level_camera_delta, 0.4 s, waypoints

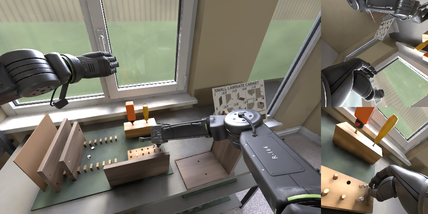R -10 571 488, 0 100 1, 8 -1 100, 1, tips 13 32 103, 20 46 105, 5 45 104, -8 35 50, -18 34 46. L -183 141 433, -21 20 96, -98 0 -21, 40, tips 12 -13 104, 17 -66 106, 3 -66 105, -11 -66 102, -23 -68 92. Base. Head -16 34. Camera 1369, 0 56 83, 100 0 0

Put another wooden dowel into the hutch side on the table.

R500471500499499500499t500502499i500499500m501498499r500499501l500500500 L500500500500498501501t500500500i500500500m500500500r500500500l500500500 B500500500
